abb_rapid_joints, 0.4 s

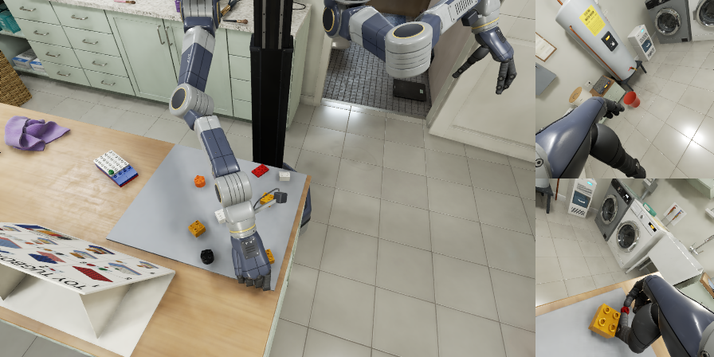R joints -4 66 -51 27 43 -43 4, 728 -5 4, 6 2 -100, 92 38 6, 3, tips 18 33 106, 18 60 108, 6 43 69, -10 41 61, -21 40 55. L joints 22 99 73 107 -67 -95 -74, 242 590 260, 0 0 -100, -62 -78 0, 96, tips 15 12 123, 21 -106 124, 4 -106 125, -13 -107 122, -28 -104 102. Torso joints 588. Base. Camera 1008 10 702, -65 0 -76, -3 100 2
T_ROB_R: MoveAbsJ [-4.1,65.6,-51.2,27.1,42.9,-43.2,3.7], vmax, fine, tool0;
T_ROB_R: g_MoveTo 3.4;
T_ROB_R: Set_thumb [18.0,33.2,105.9];
T_ROB_R: Set_index [18.1,59.7,107.6];
T_ROB_R: Set_middle [6.0,43.4,68.8];
T_ROB_R: Set_ring [-9.7,41.1,60.7];
T_ROB_R: Set_little [-21.3,40.2,55.1];
T_ROB_L: MoveAbsJ [21.7,99.4,72.6,106.5,-67.4,-95.0,-73.7], vmax, fine, tool0;
T_ROB_L: g_MoveTo 96.0;
T_ROB_L: Set_thumb [15.1,12.0,123.1];
T_ROB_L: Set_index [21.1,-105.7,124.2];
T_ROB_L: Set_middle [4.0,-106.2,125.3];
T_ROB_L: Set_ring [-12.5,-106.9,121.5];
T_ROB_L: Set_little [-28.1,-104.4,102.2];
Set_torso [588.4];
Set_base [0.0,0.0,0.0];

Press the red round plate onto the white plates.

T_ROB_R: MoveAbsJ [1.0,66.1,-54.5,37.0,42.5,-49.3,8.1], vmax, fine, tool0;
T_ROB_R: g_MoveTo 1.0;
T_ROB_R: Set_thumb [18.2,34.2,105.4];
T_ROB_R: Set_index [18.1,57.8,106.7];
T_ROB_R: Set_middle [5.9,43.3,69.3];
T_ROB_R: Set_ring [-9.9,40.6,61.0];
T_ROB_R: Set_little [-21.0,40.2,55.0];
T_ROB_L: MoveAbsJ [21.7,99.4,72.6,106.7,-67.4,-95.1,-73.8], vmax, fine, tool0;
